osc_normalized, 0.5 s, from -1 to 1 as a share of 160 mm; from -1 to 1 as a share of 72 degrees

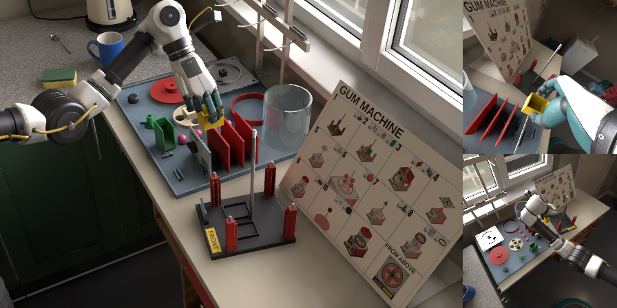R 559 -501 204, 15 -8 -98, -52 -86 -1, 33, tips 15 23 124, 24 70 125, 6 70 125, -10 42 56, -22 42 51. Base. Camera -272 -1088 969, 63 40 -66, 54 -84 0

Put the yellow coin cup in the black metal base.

[-0.372, -0.600, -0.231, 0.001, 0.005, -0.136, 0.62, 0.000, 0.000, 0.000, 0.000, 0.000, 0.000, 0.000, 0.000, 0.000, 0.000, 0.000, 0.000, 0.000, 0.000, 0.000, 0.000, 0.000, 0.000]
